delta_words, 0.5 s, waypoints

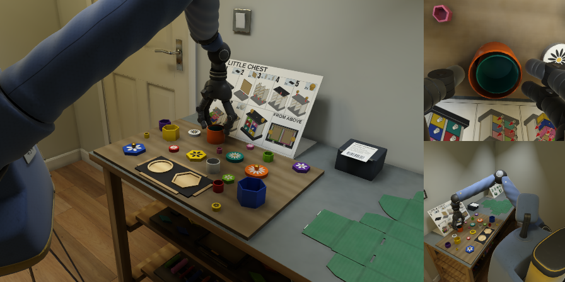R 25 472 1136, -1 100 1, -76 -1 65, 72, tips 0 -48 177, 15 47 178, -15 47 178. Base. Camera 545, 1 42 91, 100 -2 0

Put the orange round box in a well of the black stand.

R down 7 open 1t500500500i500500500m500500500 B500500500
